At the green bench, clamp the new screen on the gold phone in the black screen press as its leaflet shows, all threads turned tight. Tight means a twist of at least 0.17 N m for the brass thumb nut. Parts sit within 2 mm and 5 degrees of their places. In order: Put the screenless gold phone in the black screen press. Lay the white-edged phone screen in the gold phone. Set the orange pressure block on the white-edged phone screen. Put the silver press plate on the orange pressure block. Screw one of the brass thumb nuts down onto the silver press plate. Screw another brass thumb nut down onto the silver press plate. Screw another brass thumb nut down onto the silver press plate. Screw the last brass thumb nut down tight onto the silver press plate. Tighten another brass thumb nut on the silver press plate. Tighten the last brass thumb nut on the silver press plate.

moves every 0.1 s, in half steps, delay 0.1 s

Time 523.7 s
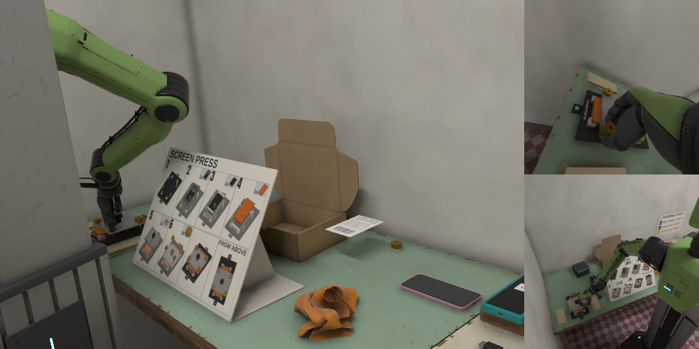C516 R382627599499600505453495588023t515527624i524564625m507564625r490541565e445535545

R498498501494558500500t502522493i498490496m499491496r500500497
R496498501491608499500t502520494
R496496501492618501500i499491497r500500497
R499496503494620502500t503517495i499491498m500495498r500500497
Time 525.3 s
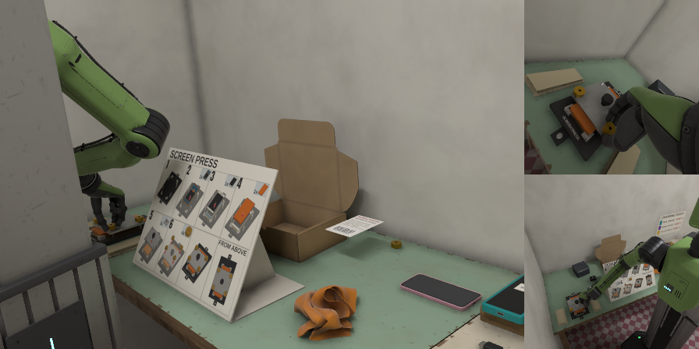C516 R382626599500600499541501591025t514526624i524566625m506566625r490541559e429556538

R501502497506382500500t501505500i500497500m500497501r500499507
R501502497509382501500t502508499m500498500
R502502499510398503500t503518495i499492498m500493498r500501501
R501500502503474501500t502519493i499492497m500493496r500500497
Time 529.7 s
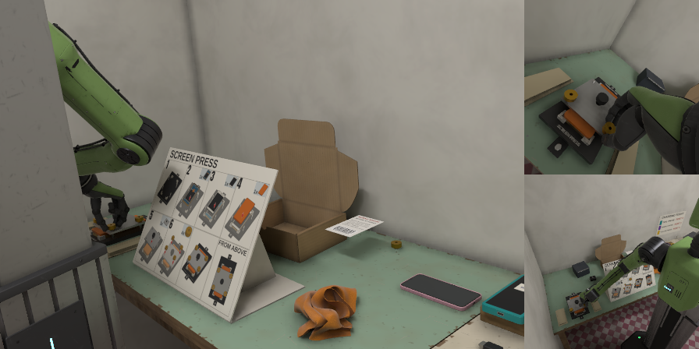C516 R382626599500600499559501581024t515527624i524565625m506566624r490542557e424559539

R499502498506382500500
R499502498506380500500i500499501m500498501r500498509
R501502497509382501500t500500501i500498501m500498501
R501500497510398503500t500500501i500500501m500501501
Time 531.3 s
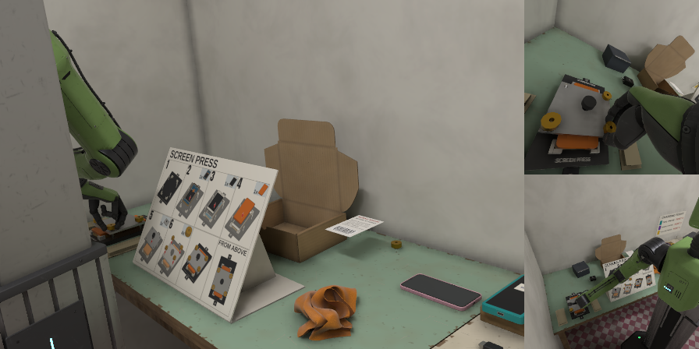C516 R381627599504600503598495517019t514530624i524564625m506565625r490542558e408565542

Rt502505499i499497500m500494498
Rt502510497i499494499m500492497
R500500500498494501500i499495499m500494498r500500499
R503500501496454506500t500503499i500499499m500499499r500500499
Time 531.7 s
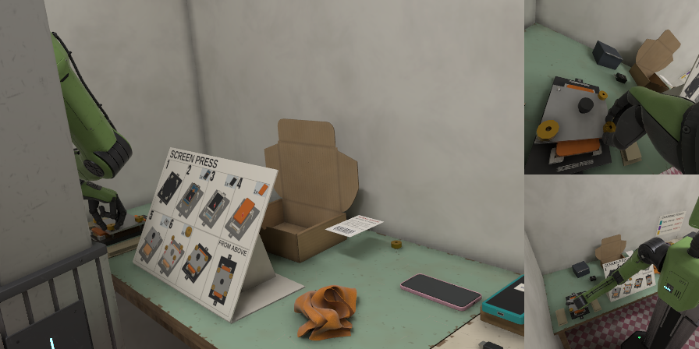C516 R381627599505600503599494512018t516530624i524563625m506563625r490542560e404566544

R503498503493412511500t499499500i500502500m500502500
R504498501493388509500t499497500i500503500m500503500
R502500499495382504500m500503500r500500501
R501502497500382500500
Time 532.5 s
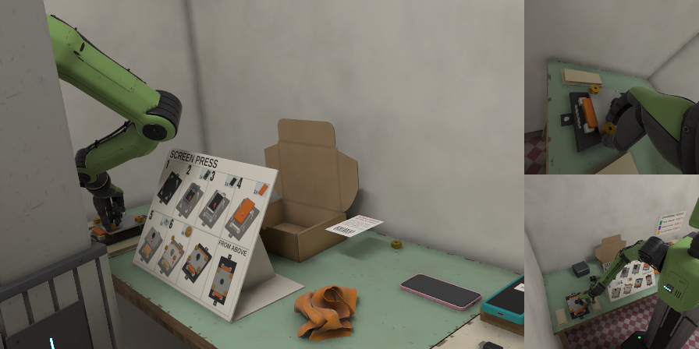C516 R382626599501600501500499600025t515527624i524566625m506567625r490541560e438548539

R502502499510396503500t500502500i500499500m500501500
R500500500503474501500t501510498i500497499m500498499r500500501
R501498502494560500500t501516496i499494498m500494498r500500497
R498498501490610501500t502520494i499491497m499491497
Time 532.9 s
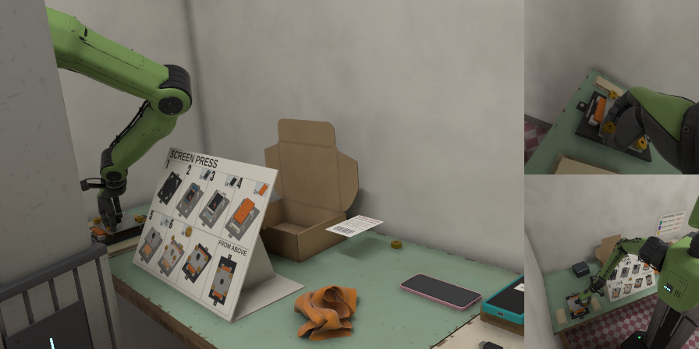C516 R382627599499600504459496591020t515529624i524563625m506564624r490541565e445535545

R499498503492620501500m500494498r500500497
R497498503494622500500t503516495r500500497
R499498503496620499500t503514496i498493498m500496499
R499498503498620501500t504512497i498495499m500497499r500500497
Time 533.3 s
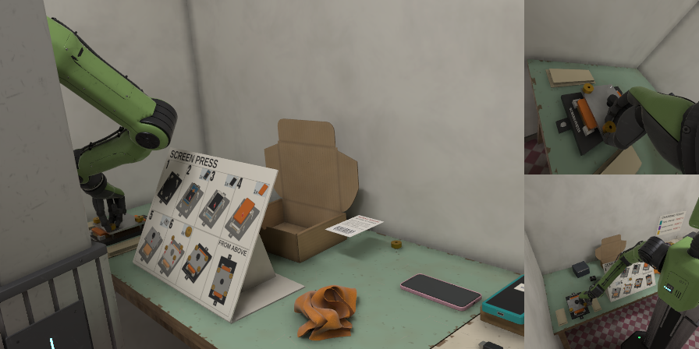C516 R382627599499600499548501588017t513530624i524562625m506562624r490541561e430556538

R499498503501622497500t504511497i499496499r500501497
R498498501506622492500t504510497i499497499m500498499
R496498501507606489500t503507499i500498500m500499500
R499498503501526497500t501502500i500499500m500499500r500499501
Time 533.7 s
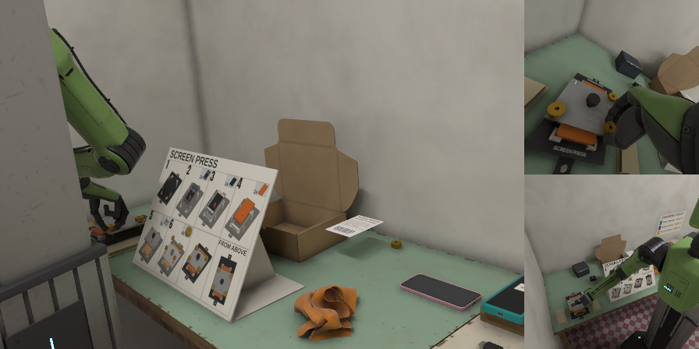C516 R381627599502600501594498533018t514530624i524563625m506563624r490542558e413564541

R503498501496442506500t500499500i499500500m500499500
R506498500494394508500t500497500i500501499m500500499
R504498499495384504500t499497500i500503500m500502500
R499500498500382500500m500502500
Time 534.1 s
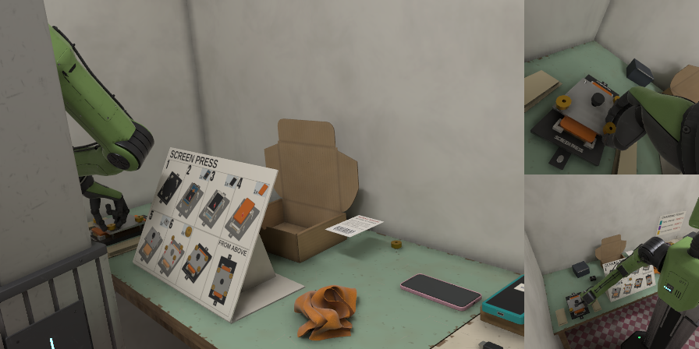C516 R382627599499600499574501567022t514527625i523564625m506564624r490541559e419562539

R497500499502382499500i500501500m500501500
R499502498506382500500
R501502497507382502500t502505499i500497500m500497500r500500507
R501502497509384501500t502508498i500498500m500498500
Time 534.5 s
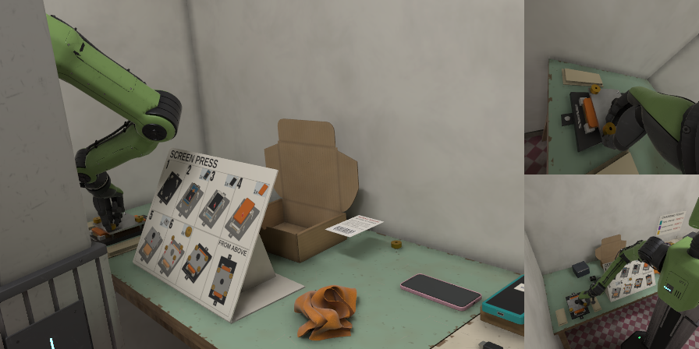C516 R381627599500600501499499600024t513526625i524565625m506566625r490540559e438548539

R504502499509400501500t503517495i499494498m500495498r500500503
R501500502503476501500t502521493i499492497m499492496r500500497
R499500504494560500500r500500497
R499498504492610501500t500521493i499492498m500492497r500500497
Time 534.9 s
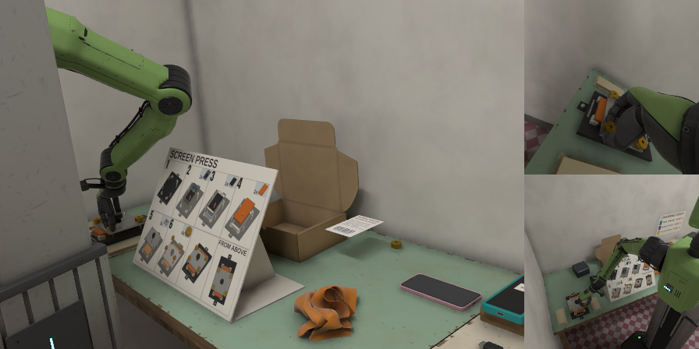C516 R382627599499600504458496591017t516531624i524563624m506563624r490540562e445535545

R499498504492620501500r500500497
R499498504494622500500
R501498504496622501500t501519494r500501497
R501500504498622501500t501517494i499494498m499493497
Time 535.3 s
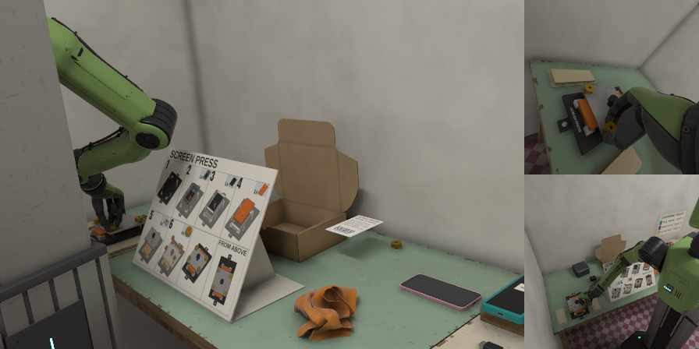C516 R381627599499600499538501592017t514531624i524562625m506564624r490540559e434552538

R501500502501622497500t502515495i499496499m499494498r500501498
R500498500506622492500t502514496i499497499m500495499
R497500499506614487500t502513496r499501499
R497500499505574490500m500495498
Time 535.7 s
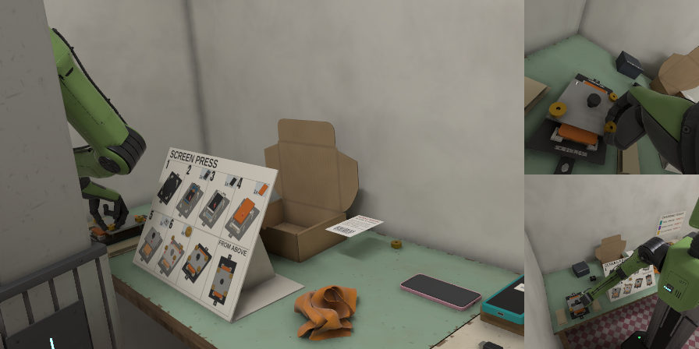C516 R381627599501600502594498533017t514531624i524563625m506564625r490542557e414564541

R499498498502530495500t502511497r500501499
Rt502511497m500493497
Rt502512496i499494498m500493497
R502500499498494501500t501510497i499496499m500495498
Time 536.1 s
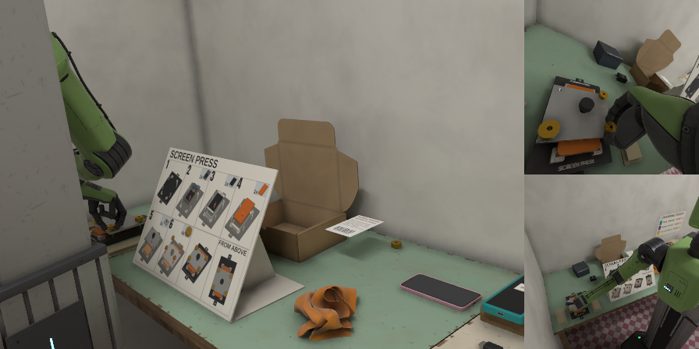C516 R381627599505600503599494512018t514531624i524563625m506564624r490543556e404566544

R504498501496456506500t500504499i500499500m500498500
R504498501493412511500t500499500i500501500m500501500
R504498501493388509500t500498500i500502500m500503500
R502500499495382504500
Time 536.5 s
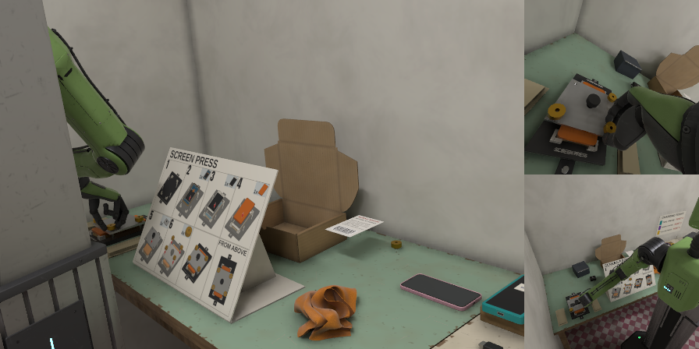C516 R381627599500600500587500550021t515529624i524564625m506565625r490543556e413564541

R501500497500380500500m500501500
R499500498504380501500m500499500
R499500496506382500500t499502499
R499502498506382500500t500501500i500498501m500498501r500497510
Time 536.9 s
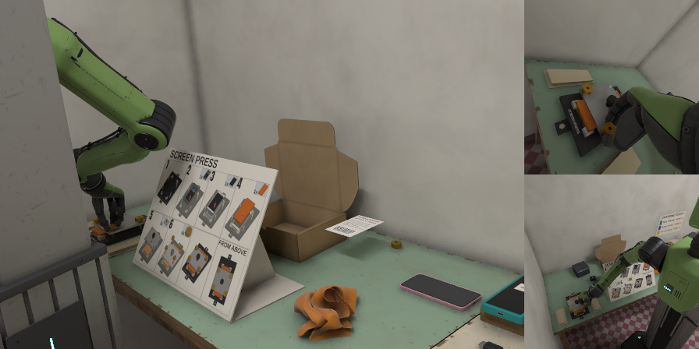C516 R382627599500600500521500598024t515527624i524565625m506566625r490543556e434552538

R499502498509382501500t501503500i500501500m500500501
R501502497510396503500t502513497i499495498m500496498r500499506
R500500500501474502500t503523492i498491496m500491495r500501498
R499498503494560500500t502523492i499490497m500491496r500500497
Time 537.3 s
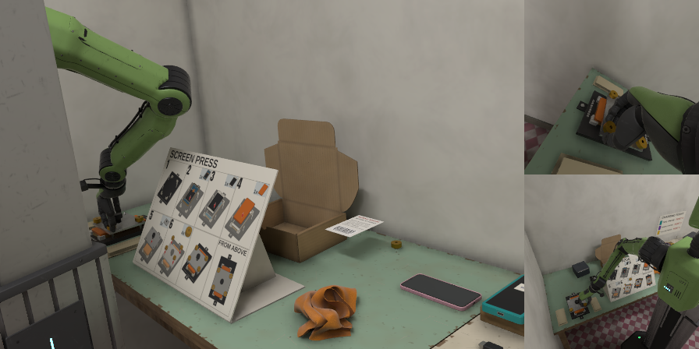C516 R382627599499600506449494586018t516531624i523564624m506564624r490540564e445536544

R497498503492608501500t501524491i499489497m500491497r500500497
R497498503492618501500t501525491i498488497r500500497
R499498504494620500500t502524491i498489497m499491497
R499498504496620501500t503522492i498491497m499492497r500501497
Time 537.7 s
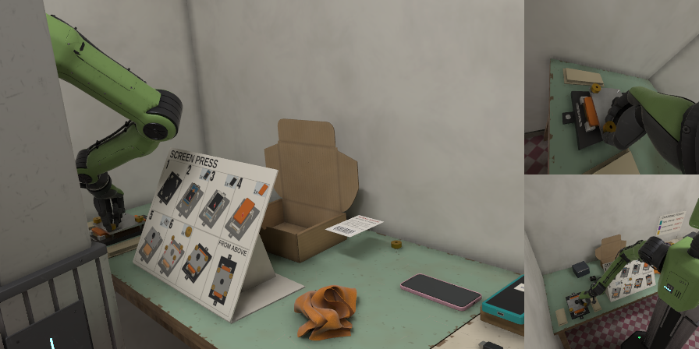C516 R382627599500600500519500598017t514532624i524562625m507563624r490540560e438547539

R501498502498620501500t503519494i499493498m499494498r500501497
R501498502501620497500t503516495i499495499m500496499
R498498501506620492500t503514496i499496499m500497499r500501498
R497500499507604489500t502510497i499497499m500498499r500501499
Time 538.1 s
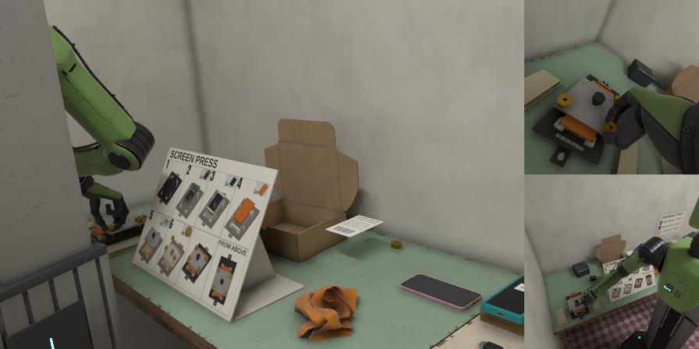C516 R381627599500600500586500551017t515531624i524563625m506563624r490542557e419562539

R500498500501526496500t501503499i500499499m500499499r500500501
R503498501496442506500t500499500i500500499m500499500
R507498502494394508500t500497500i500501500m500501500
R504498499496384506500t500498500i500502500m500502500
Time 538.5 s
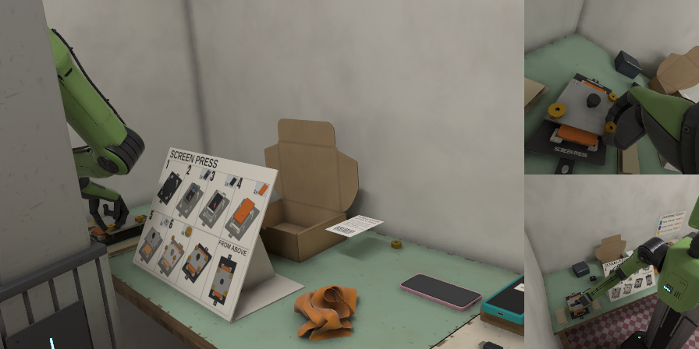C516 R382627599500600500587500550020t515529624i524564624m506564624r490542557e413564541

R499500498500380500500m500501500
R497502499502380499500t499501500
R499502498506382500500m500499500
R499502498507382502500t500501500i500499501m501498501r500498509
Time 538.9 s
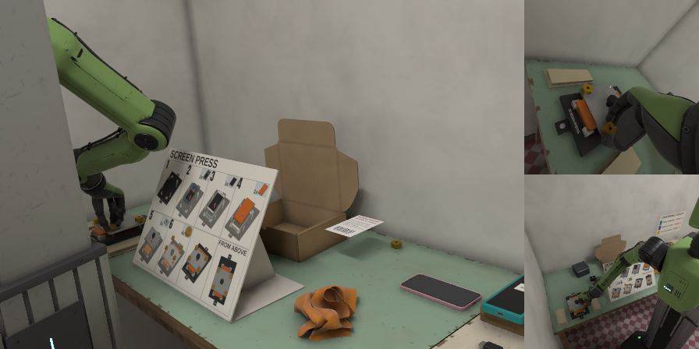C516 R382627599501600500521500598024t515527624i524566624m506565624r490542557e433552538

R499500498509382501500t501500500i500498501m501498501
R501500497510396503500i500497501
R500500500503474501500t501508498i499499499m500498499r500501501
R499500503494560500500t501516496i499495498m499494497r500500497
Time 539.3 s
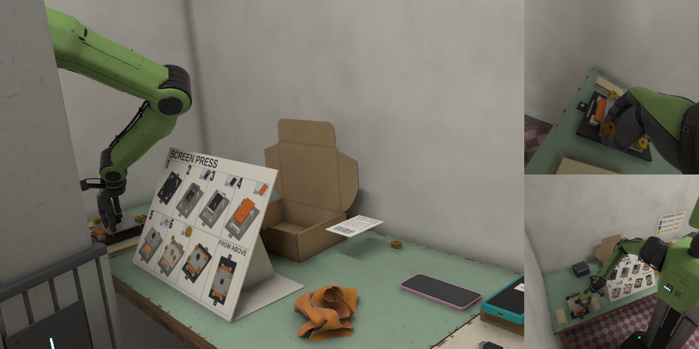C516 R382627599498600506449494586022t515527624i524564626m507564625r490540566e445535545

R496498501492608501500t501518495i499494497m499493497
R496496501492618501500t503519494i499493498m500493497r500500497
R497498503494620500500r500500497
R497498503496620501500t504518495i499492498r500500497
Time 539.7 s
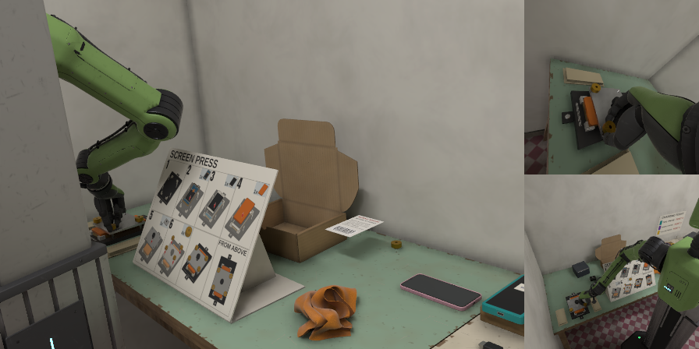C516 R382627599500600500519500598017t514531624i524563625m506562624r490540562e438547539

R499498503498620501500t504517495i499493498m499494498r500500497
R497498503501622497500t504516495i499494498m499495498r500501497
R497498503506622492500t504515496i499495499m500496499r500501497
R494498502509612488500t504513496i499496499
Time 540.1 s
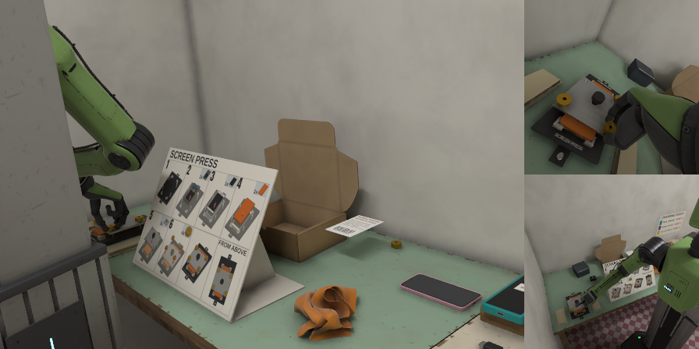C516 R382627599500600500586500551017t514531624i524563625m506562624r490541558e419562539

R496498501507572489500t504512497m500496499r500501498
R499498503502530495500t504510498i499496499
R501498502t504509498r500501499
Rt504509498r500502499
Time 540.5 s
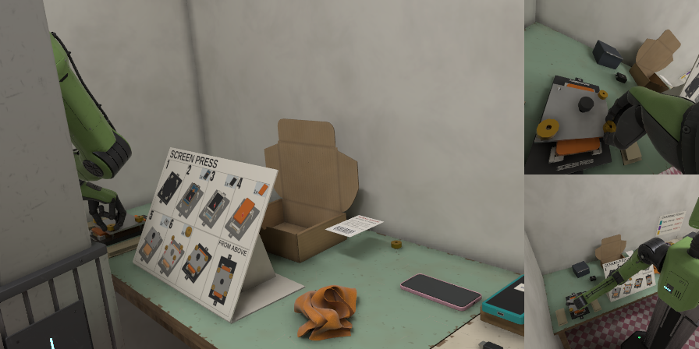C516 R381627599506600502599494511018t514531624i523564625m506563625r490542556e404566543

R501498502501492502500t503507498i500497499m500497499r500501500
R501498504496454506500t500502500i500499500m500499500r500499500
R503498503493412511500t499499500i500501500m500501500
R503498503493388509500t499498500i500502500m500502500
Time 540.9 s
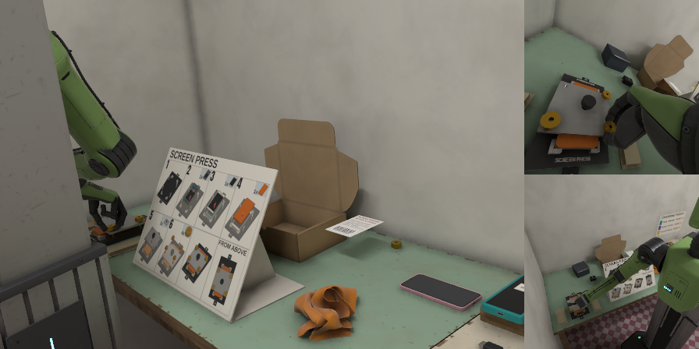C516 R381627599502600501595497532019t514530624i524565625m506563625r490542556e408565542

R503498501496382506500t500498500i500503500m500503500
R500500500500380500500i500501500
R499500498502382499500
R499500496506382500500t500501499
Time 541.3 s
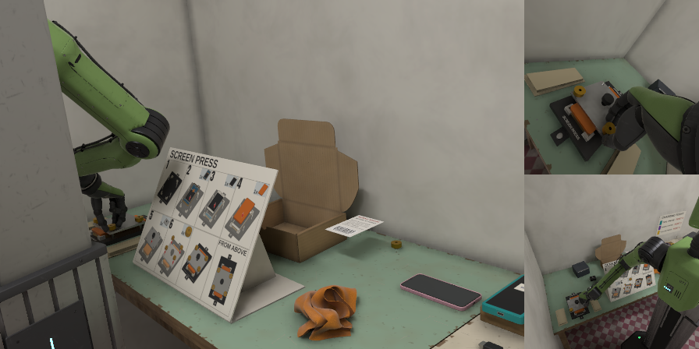C516 R382627599500600499540501591025t514527625i524567625m506566625r490542556e429556538

R499502498507382502500t501504500i500496500m501496500r500499510
R501502497509382501500t501508499i500498500m500497499
R502500499509398501500t502516496i499494498m500494497r500500505
R501500502503474501500t501517495i499494498m500494497r500500497
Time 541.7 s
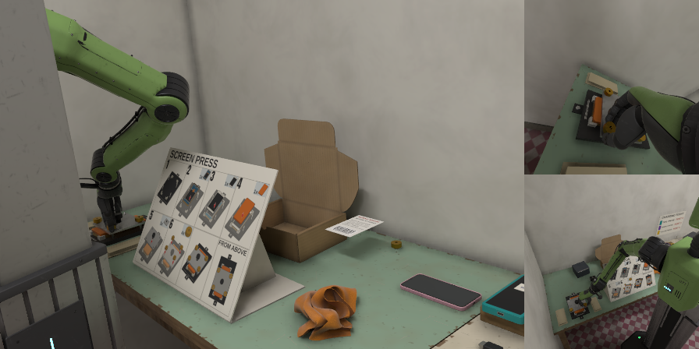C516 R382627599499600504460496592020t516530624i524564625m506564625r490540565e443539543

R499500503494560500500t500512496i499496498m500496498r500500497
R497498503492608501500t499513496i499495499m500496499r500500497
R499498504492620501500i499496499r500500497
R499498504494620500500t501514496i499495499m500494498
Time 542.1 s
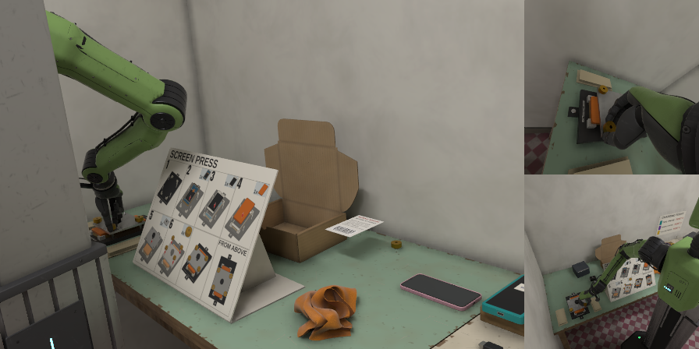C516 R382627599500600501498499600018t515531624i523563625m506564624r490541561e441542541

R501500504496620499500r500501497
R501500504498622501500t502513496i500496499m500495498
R501498502501620497500t502512496i500497499m500496499r500501498
R500498500506620492500t502511497i500498499m500497499r500501499
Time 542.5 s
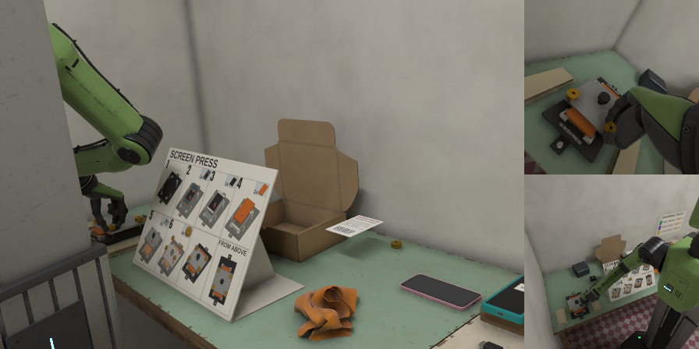C516 R381627599498600499573501568018t514531624i524563625m506563624r490542557e424559538

R497498499507606489500t501508497i499499499m500498499
R500498500501528496500t500503500i500499500m500499500
R503500501496442506500t500499500i500500501m500500499r500499501
R507498502494392508500t500497500i500501500m500500499
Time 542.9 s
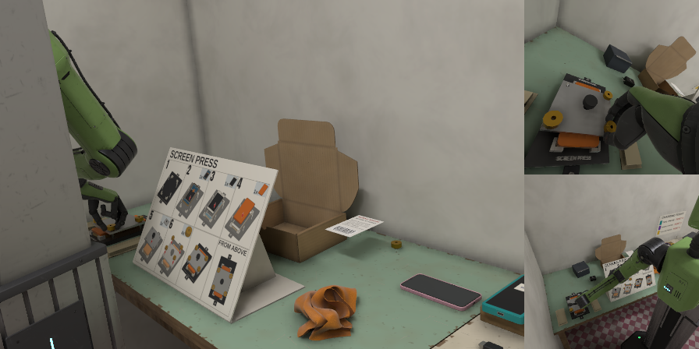C516 R381627599502600501595497532019t514531624i524564625m506565625r490542556e408565542

R504500499496382506500t500498500m500501500
R502500499500382500500
R497502499502382499500m500500501
R499502498506382498500m500499500
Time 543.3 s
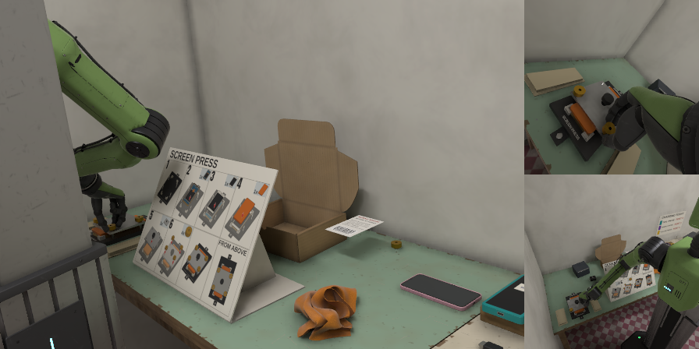C516 R382627600500600499541501591024t514527625i524565625m506566625r490541557e429556538

R501502496506382500500t501502500i500498501m500497501r500499509
R501500497510382503500t501505499i499500500m500499500
R502500499510398503500t502515496i499495499m500495498r500500504
R501500502503474501500t502521493i499492497m499492496r500500497
